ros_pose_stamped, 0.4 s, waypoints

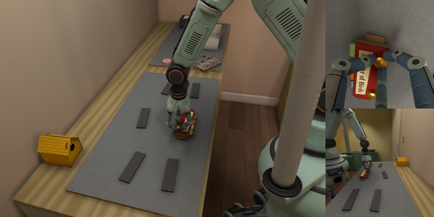R 323 255 52, 0 0 -100, 89 46 0, 18, tips 0 -16 146, 19 4 145, -10 11 145. Base. Camera -254 610 690, 70 -35 -63, -48 -88 -5
pose: {position: {x: 0.3230, y: 0.2554, z: 0.0524}, orientation: {x: 0.520, y: 0.854, z: 0.000, w: 0.002}}
gripper: {position: 0.0175}
thumb: {thumb_x: 0.0000, thumb_y: -0.0161, thumb_z: 0.1456}
index: {index_x: 0.0188, index_y: 0.0038, index_z: 0.1454}
middle: {middle_x: -0.0101, middle_y: 0.0110, middle_z: 0.1448}
base: {forward: 0.0000, left: 0.0000, turn_left: 0.000}

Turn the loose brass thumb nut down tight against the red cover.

pose: {position: {x: 0.3225, y: 0.2568, z: 0.0512}, orientation: {x: 0.839, y: 0.545, z: 0.001, w: -0.001}}
gripper: {position: 0.0024}
thumb: {thumb_x: 0.0000, thumb_y: -0.0019, thumb_z: 0.1384}
index: {index_x: -0.0029, index_y: -0.0029, index_z: 0.1345}
middle: {middle_x: 0.0046, middle_y: -0.0019, middle_z: 0.1329}
base: {forward: 0.0001, left: 0.0001, turn_left: 0.000}
